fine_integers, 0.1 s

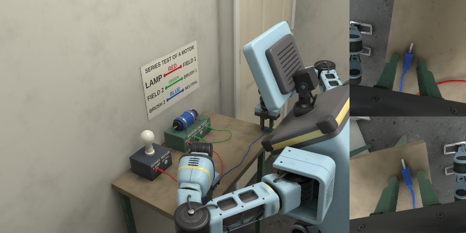R 407 -294 19, 0 -1 -100, -100 0 0, 32. L 406 270 19, 0 0 -100, 100 0 0, 32. Base. Camera -124 1005 872, 57 -66 -48, -79 -61 -10
40695,-29385,1908,22182,-22168,104,3179,40609,26984,1929,22170,22258,-18,3186,0,0,0

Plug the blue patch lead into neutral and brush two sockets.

40701,-29371,1113,22192,-22184,124,3179,40543,26962,1172,22166,22236,-16,3186,-3,1,2
